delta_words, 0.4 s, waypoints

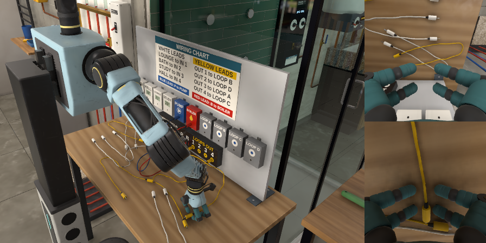R 59 891 841, 2 100 1, 51 0 -86, 25, tips 19 -20 109, 19 20 109, -19 19 108, -19 -20 108. L -334 681 1431, 3 100 2, -63 0 78, 24, tips 19 20 109, 19 -20 109, -19 -20 109, -19 20 109. Base. Camera 884, 0 49 87, 100 -1 0

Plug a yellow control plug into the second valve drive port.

R down 3 tipaway 0 close 10t500505500i500495500m500496501r500504501 L away 1 tipaway 0 open 1t500501500i500499500m500500500r500501500 B500500500
